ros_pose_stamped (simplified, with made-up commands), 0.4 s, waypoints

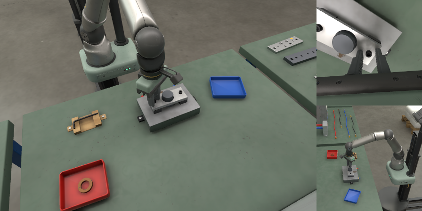R 577 113 945, 0 0 -100, 58 -81 0, 25. Camera 990 -27 1443, -59 22 -77, 39 92 -4
pose: {position: {x: 0.5774, y: 0.1125, z: 0.9449}, orientation: {x: 0.952, y: 0.306, z: -0.001, w: 0.001}}
gripper: {position: 0.0248}

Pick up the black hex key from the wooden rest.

pose: {position: {x: 0.5772, y: 0.1118, z: 0.9512}, orientation: {x: 0.953, y: 0.304, z: 0.000, w: -0.001}}
